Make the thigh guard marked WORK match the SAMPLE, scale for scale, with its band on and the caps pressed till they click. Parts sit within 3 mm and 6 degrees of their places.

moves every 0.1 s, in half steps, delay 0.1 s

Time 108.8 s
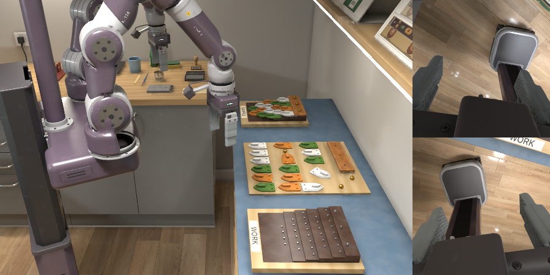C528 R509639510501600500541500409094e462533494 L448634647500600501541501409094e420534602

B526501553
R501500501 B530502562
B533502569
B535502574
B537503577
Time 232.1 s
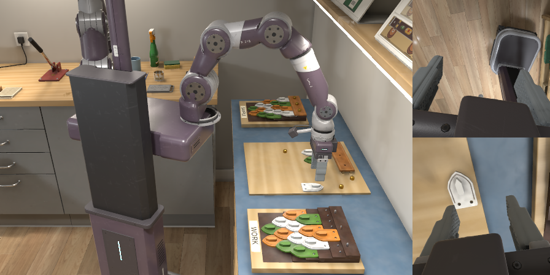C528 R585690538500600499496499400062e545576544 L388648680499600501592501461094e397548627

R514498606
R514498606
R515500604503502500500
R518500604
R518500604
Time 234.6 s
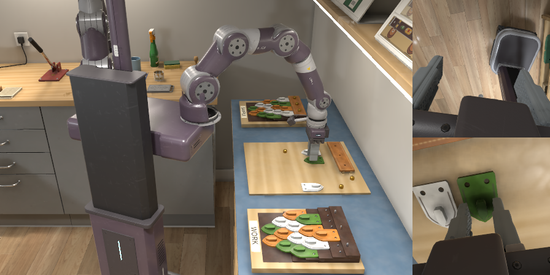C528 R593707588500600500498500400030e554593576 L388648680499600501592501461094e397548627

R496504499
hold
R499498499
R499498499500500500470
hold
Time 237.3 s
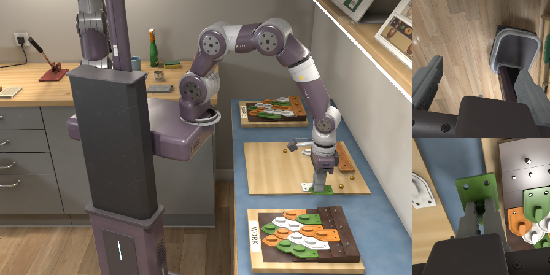C528 R579690509500600502497502400011e541578527 L388648680499600501592501462094e397548627

R481506395
R483514407
R488524440
R493530475
R500520494
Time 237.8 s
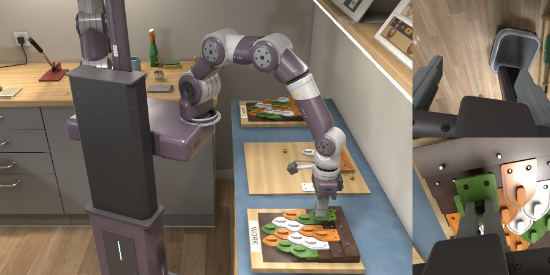C528 R575694487500600501497501400011e540586516 L388648679499600501592501462094e397548627

hold
hold
hold
hold
hold
R499504501
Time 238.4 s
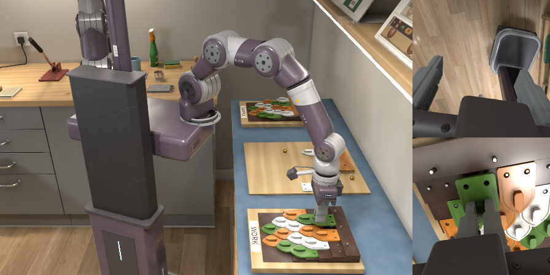C528 R576696487500600501497501400011e540586516 L388648680499600501592501461094e397548627

R499510501499502499500
R499510501
R499508501500500500500
R499508501
R499508501
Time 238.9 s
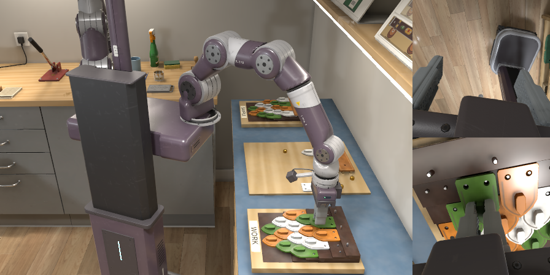C528 R576698487500600500496500400011e541588515 L388648680499600501592501461094e397548627

hold
hold
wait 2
R499500501500500500519
R499498501
hold
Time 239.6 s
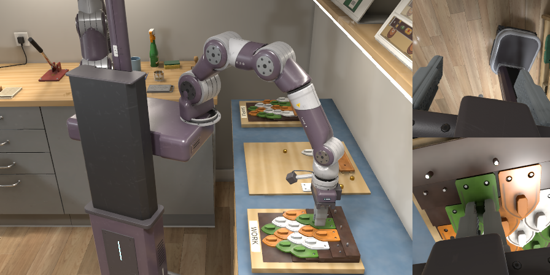C528 R576699487500600500497500400029e541589515 L388648680499600501592501462094e397548627

hold
R499484501
R499458504
R504448528
R509460566
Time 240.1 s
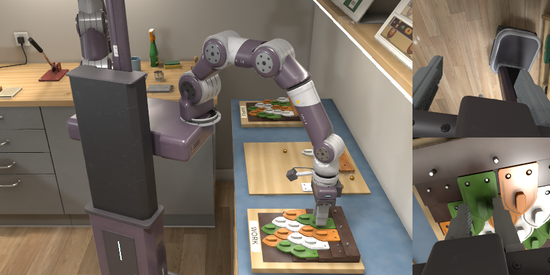C528 R576695487500600500496500400030e540585516 L388648680499600501592501462094e397548627

R513478594501500501532
R515490607
R516496606
R516498606
R515500604
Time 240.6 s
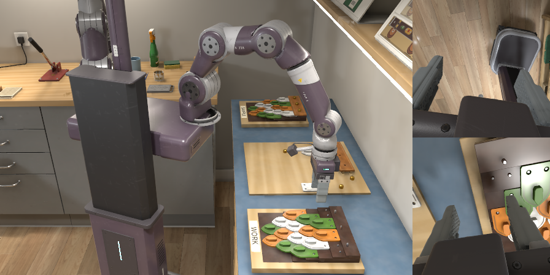C528 R580689513500600500497500400062e542577533 L388648680499600501592501461094e397548627

R514500606500498500500
R515498607
R515498607
R515500604
R516500603
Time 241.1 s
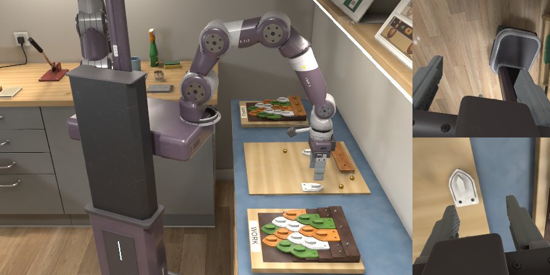C528 R584689542500600499497499400062e545575550 L388648680499600501592501461094e397548627

R516500606
R516500606
R516498606
R516498606503498500500
R515500604
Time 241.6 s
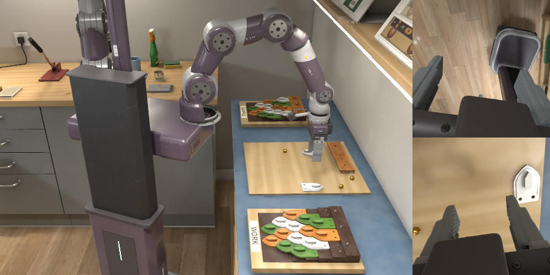C528 R589689568500600499497499400062e547577563 L388648680499600501592501461094e397548627

R518500604
R516504603
R516512603
R513526580
R506542541
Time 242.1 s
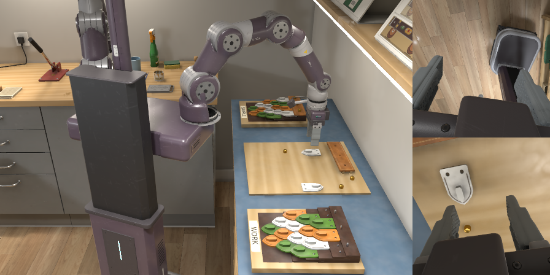C528 R593691598499600499498499400062e550585581 L388648680499600501592501461094e397548627

R500540511
hold
R499502499
hold
hold
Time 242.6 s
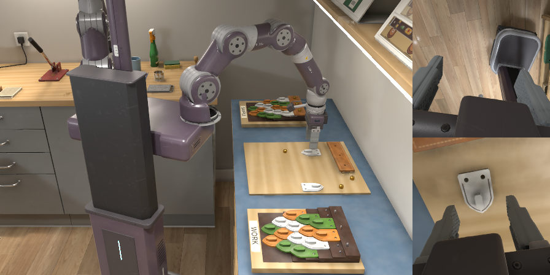C528 R594698601500600500498500400062e551589582 L388648680499600501592501462094e397548627

R497504503500500500468
R494512503
R493518504
R493522502
R494526500
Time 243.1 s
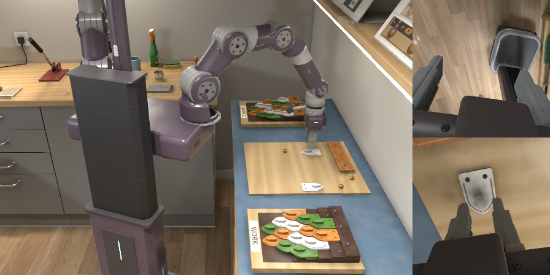C528 R593701602499600500498500400030e552592584 L388648680499600501592501462094e397548627

R497530500
R499524499
R499514499
hold
hold
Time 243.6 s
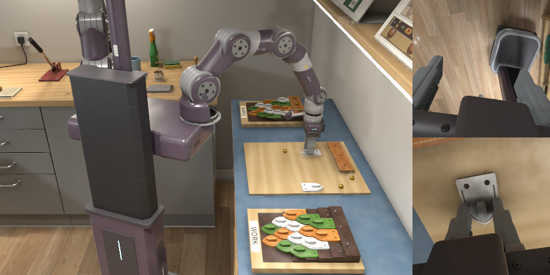C528 R593707603499600500498500400030e553596584 L388648680499600501592501461094e397548627

R499498499500500500470
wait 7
R497500497
hold
hold
R497472497
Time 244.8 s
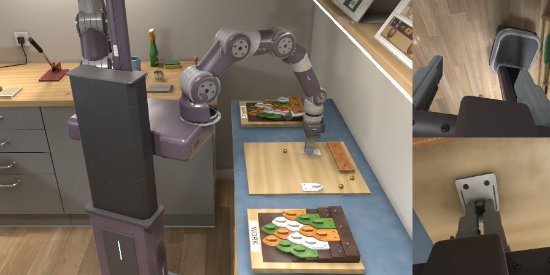C528 R593707602499600500498500400011e553596584 L388648680499600501592501462094e397548627

R497442497
R497420483
R492418462
R486440433500500500500
R484470409
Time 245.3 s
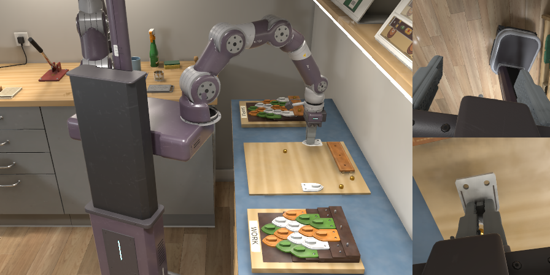C528 R592691597500600501498501400011e548581578 L388648680499600500592501462094e397548627

R482490396
R482496393
R482498393
R481498395
R481498395499502499500
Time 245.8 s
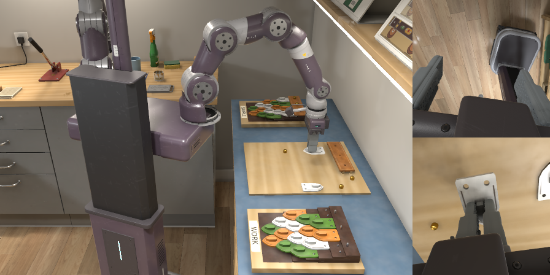C528 R588690572500600501498501400011e547577565 L388648680499600500592501462094e397548627

R482498393
R482498393
R482498393
R481498395
R481498395e485506442 Le500500500
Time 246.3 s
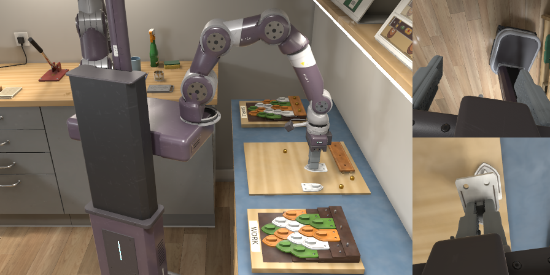C528 R583690541500600501498501400011e544575546 L388648680499600501592501461094e397548627

R482498393e484508444
R482498393499502501500
R482498393
R482500396
R484510406
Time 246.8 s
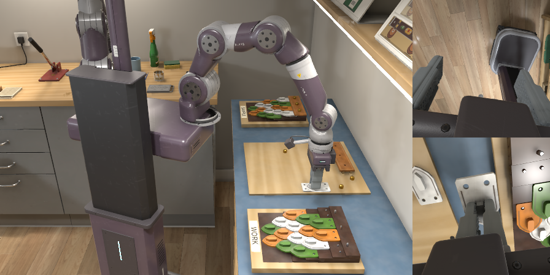C528 R579689516500600501497501400011e541577533 L388648680499600501592501462094e397548627

R487518420
R491526451
R496528480
R500516497
hold
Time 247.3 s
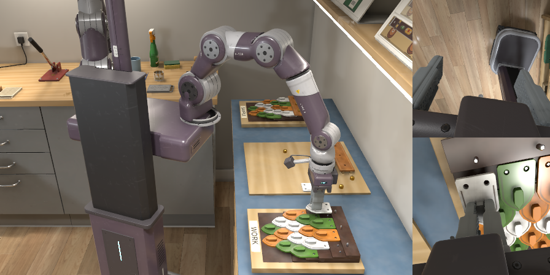C528 R576695499499600501497501400011e541583523 L388648680499600501592501462094e397548627

R499498501
hold
hold
hold
hold
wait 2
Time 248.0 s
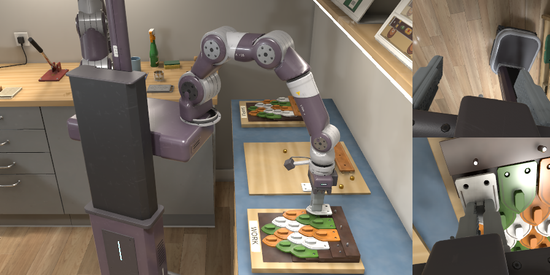C528 R576696499500600500497500400011e541583522 L388648680499600501592501461094e397548627

R500504503
R501508501
R500510500
R499510501
R499508501
R500506500
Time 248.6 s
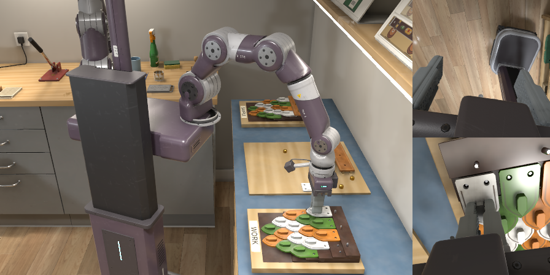C528 R576698500499600500497500400011e542585522 L388648680499600501592501462094e397548627

hold
hold
R497500500500498500519
hold
R499498501
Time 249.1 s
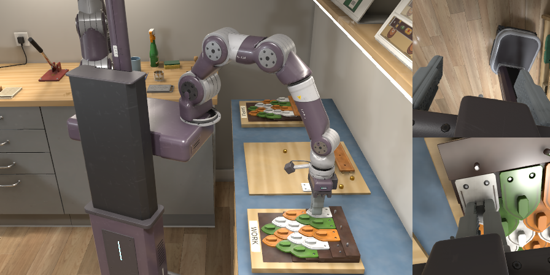C528 R576699500500600500497500400016e542586522 L388648680499600501592501462094e397548627

hold
R499492501
R500472503
R502452510
R506454544
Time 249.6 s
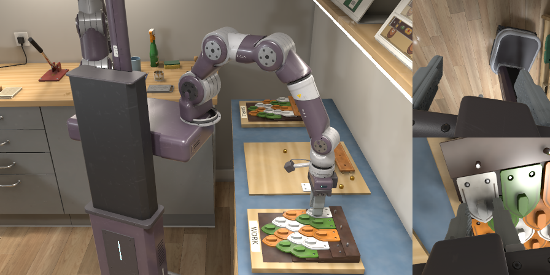C528 R576697500500600500497500400030e542584523 L388648680499600501592501462094e397548627

R514466579500500500532
R520482598
R522494603
R522500603
R522502600
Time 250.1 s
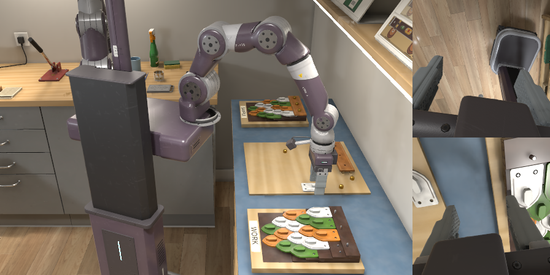C528 R580689520500600499497499400062e542576535 L388648680499600501592501462094e397548627

R520508598
R517518590
R511534559
R504544525501498499500
R500532506
